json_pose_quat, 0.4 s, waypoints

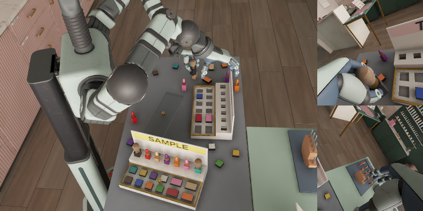R 462 -188 449, 0 0 -100, 100 0 0, 81, tips 13 -10 103, 18 89 104, 3 90 105, -11 90 102. L 471 212 141, 14 -27 -95, -88 -47 0, 19, tips 13 -24 104, 19 -56 105, 6 -56 105, -8 -36 47. Base. Camera 217 -915 1120, 4 69 -72, 98 -17 -10
{"right": {"position": [0.462, -0.188, 0.449], "rotation": [0.001, -0.707, -0.707, 0.001], "gripper": 0.081, "thumb": [0.013, -0.010, 0.103], "index": [0.018, 0.089, 0.104], "middle": [0.003, 0.090, 0.105], "ring": [-0.011, 0.090, 0.102]}, "left": {"position": [0.471, 0.212, 0.141], "rotation": [0.080, 0.846, -0.510, 0.132], "gripper": 0.019, "thumb": [0.013, -0.024, 0.104], "index": [0.019, -0.056, 0.105], "middle": [0.006, -0.056, 0.105], "ring": [-0.008, -0.036, 0.047]}, "base": [0.000, 0.000, 0.000]}

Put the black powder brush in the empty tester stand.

{"right": {"position": [0.462, -0.189, 0.449], "rotation": [0.000, -0.707, -0.707, 0.000]}, "left": {"position": [0.551, 0.170, 0.131], "rotation": [0.048, 0.936, -0.316, 0.148], "gripper": 0.005, "thumb": [0.014, -0.036, 0.100], "index": [0.019, -0.049, 0.103], "middle": [0.005, -0.051, 0.103]}}
